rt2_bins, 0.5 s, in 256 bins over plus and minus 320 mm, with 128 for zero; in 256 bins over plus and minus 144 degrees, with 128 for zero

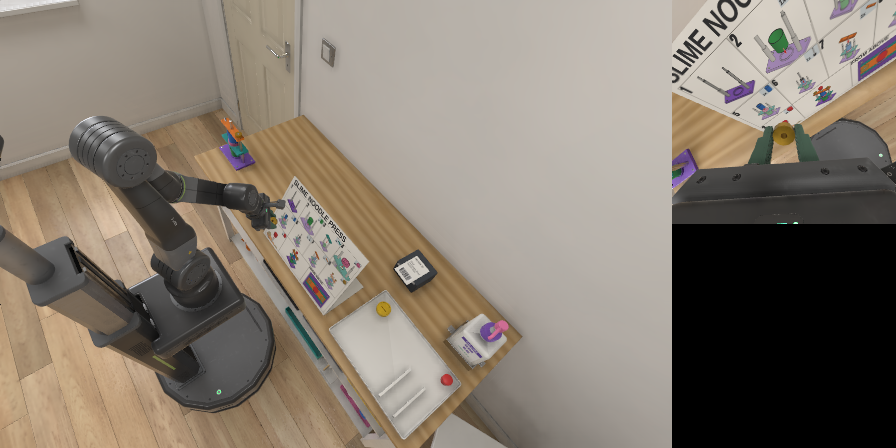R 373 20 978, 41 2 -91, -49 -84 -24, 29. Base. Camera 73 -548 1928, 42 38 -83, 78 -61 11

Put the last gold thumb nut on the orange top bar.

0 138 184 131 130 125 144 213 128 128 128
